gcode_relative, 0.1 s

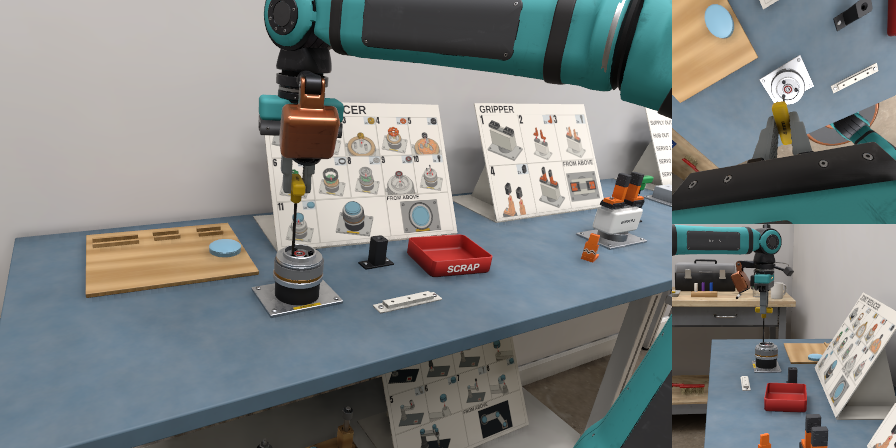R 478 165 1047, 0 0 -100, -35 -94 0, 17. Camera -116 491 1258, 77 -52 -37, -53 -84 8

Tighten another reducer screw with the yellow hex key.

G91 G1 X-0.1 Y-0.2 Z-1.1 A0.0 B0.0 C0.0 S8.7
